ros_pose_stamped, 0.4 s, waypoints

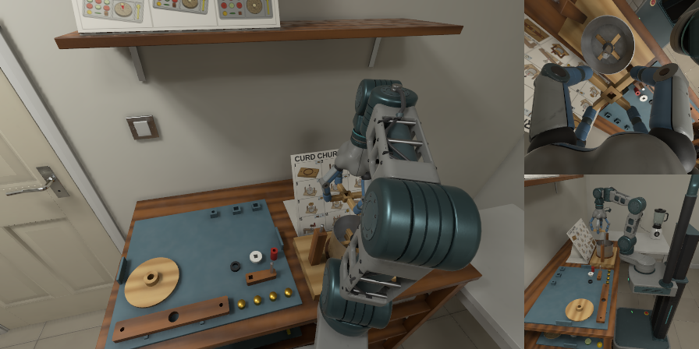R 422 -186 282, 0 0 -100, 5 100 0, 90, tips 0 -54 157, 54 0 157, 0 55 157, -56 0 158. Base. Head -13 38. Camera 24 143 709, 77 -18 -62, -23 -97 0
pose: {position: {x: 0.4219, y: -0.1860, z: 0.2822}, orientation: {x: 0.025, y: 1.000, z: -0.002, w: 0.002}}
gripper: {position: 0.0904}
thumb: {thumb_x: 0.0000, thumb_y: -0.0542, thumb_z: 0.1573}
index: {index_x: 0.0537, index_y: 0.0000, index_z: 0.1574}
middle: {middle_x: 0.0000, middle_y: 0.0552, middle_z: 0.1574}
ring: {ring_x: -0.0558, ring_y: 0.0000, ring_z: 0.1578}
base: {forward: 0.0000, left: 0.0000, turn_left: 0.000}
head: {pan: -0.229, tilt: 0.664}

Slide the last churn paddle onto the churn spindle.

pose: {position: {x: 0.3925, y: -0.2231, z: 0.3022}, orientation: {x: 0.022, y: 1.000, z: -0.001, w: 0.001}}
gripper: {position: 0.0758}
thumb: {thumb_x: 0.0000, thumb_y: -0.0421, thumb_z: 0.1556}
index: {index_x: 0.0346, index_y: 0.0000, index_z: 0.1544}
middle: {middle_x: 0.0000, middle_y: 0.0358, middle_z: 0.1544}
ring: {ring_x: -0.0357, ring_y: 0.0000, ring_z: 0.1549}
base: {forward: 0.0002, left: 0.0000, turn_left: -0.001}
head: {pan: -0.226, tilt: 0.663}
